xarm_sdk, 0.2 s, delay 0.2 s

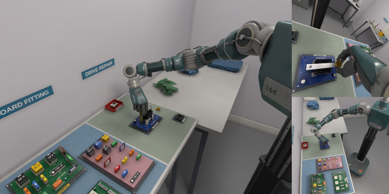R 374 -446 103, 0 -1 -100, -21 98 -1, 18, tips 15 28 124, 24 61 125, 6 61 125, -10 43 56, -22 42 51. Base. Camera 542 304 681, -21 -82 -53, -97 24 1
arm.set_servo_cartesian([374.3, -446.4, 103.4, -179.6, 0.1, -167.6])
arm.set_gripper_position(163)
arm.move_thumb(15.0, 27.6, 123.9)
arm.move_index(23.6, 61.2, 125.3)
arm.move_middle(5.8, 60.8, 124.8)
arm.move_ring(-10.0, 42.8, 56.0)
arm.move_little(-21.9, 41.9, 50.8)
base.move(0.0, 0.0, 0.0)

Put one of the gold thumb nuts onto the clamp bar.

arm.set_servo_cartesian([377.4, -448.1, 103.3, -179.6, 0.8, -213.1])
arm.set_gripper_position(28)
arm.move_thumb(16.0, 40.7, 120.8)
arm.move_index(23.0, 52.3, 122.3)
arm.move_middle(6.3, 54.6, 122.6)
arm.move_ring(-10.2, 43.1, 55.8)
arm.move_little(-21.5, 41.9, 50.8)
base.move(-0.1, 0.1, 0.0)
